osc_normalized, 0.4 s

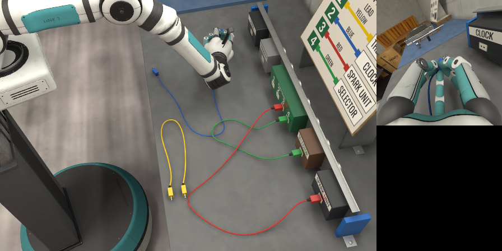R 755 38 82, 50 85 -17, 10 -25 -96, 11, tips 0 -12 147, 13 -4 144, 8 11 147, -7 13 146, -13 -5 146. Base. Camera 231 -938 1016, 21 56 -80, 90 -43 -7

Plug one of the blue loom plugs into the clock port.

[0.240, -0.023, -0.043, 0.243, 0.195, -0.299, 1.00, 0.000, 0.000, 0.000, 0.000, 0.000, 0.000, 0.000, 0.000, 0.000, 0.000, 0.000, 0.000, 0.000, 0.000, 0.000, 0.000, 0.000, 0.000]
